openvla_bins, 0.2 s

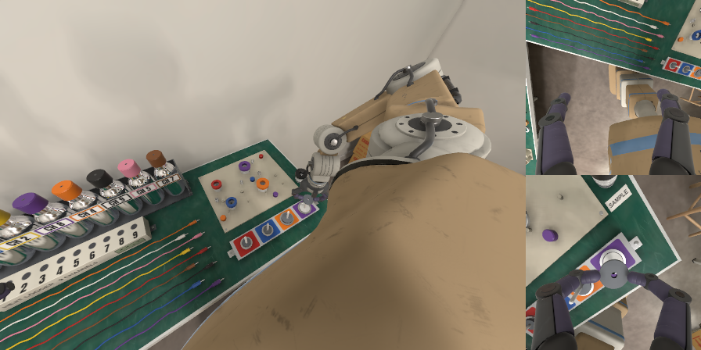R 176 96 687, 2 53 85, 99 12 -10, 35, tips 0 -26 130, 0 26 131. L -331 165 146, 0 63 77, 65 -59 48, 126, tips 0 75 146, 0 -74 147. Base. Head -49 51. Camera 666, 0 -63 -77

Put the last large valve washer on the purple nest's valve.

127 130 130 128 128 128 42 128 128 128 128 128 128 128 128 128 128 128 128 255 128 128 128 128 128 128 128 128 128 128 128
